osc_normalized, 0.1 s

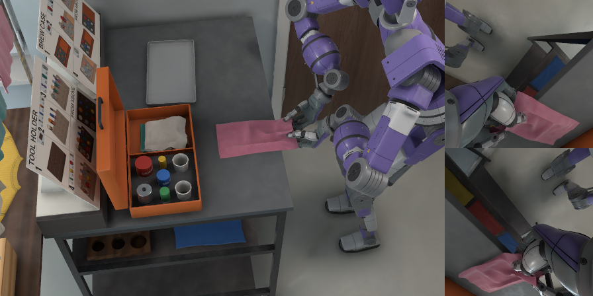R 362 -17 801, 94 31 -18, -19 1 -98, 4, tips 15 36 124, 21 57 125, 4 54 126, -12 52 122. L 362 57 802, 94 -30 -17, 19 1 98, 6, tips 15 -36 124, 21 -59 125, 4 -55 125, -13 -52 122. Base. Camera 718 1292 2507, -6 -58 -81, -99 12 -2

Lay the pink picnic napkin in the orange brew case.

[-0.001, -0.005, -0.005, 0.000, 0.000, 0.000, 1.00, 0.000, 0.007, 0.000, 0.000, -0.008, 0.000, 0.000, -0.016, 0.000, 0.000, 0.000, 0.000, 0.000, 0.000, 0.000, 0.000, 0.000, 0.000, 1.00, 0.000, -0.007, 0.000, 0.000, 0.013, 0.000, 0.000, 0.009, 0.000, 0.000, 0.000, 0.000, 0.000, 0.000, 0.000]
